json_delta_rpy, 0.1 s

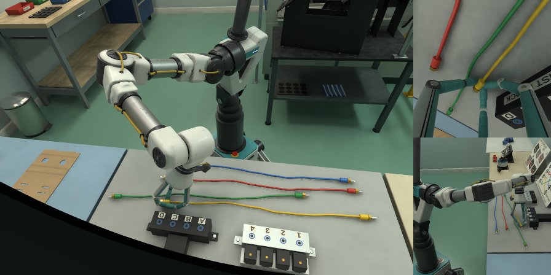R 371 -634 11, -28 -30 -91, 73 -68 0, 9, tips 0 -15 198, 4 7 196, -6 6 197. Base. Camera 814 -771 712, -58 42 -70, 65 76 -8

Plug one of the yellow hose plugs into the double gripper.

{"arm": {"position": {"x": 0.1, "y": -0.1, "z": 1.9}, "grip": 0.00, "middle": {"middle_x": -0.7, "middle_y": -1.1, "middle_z": 0.9}}}
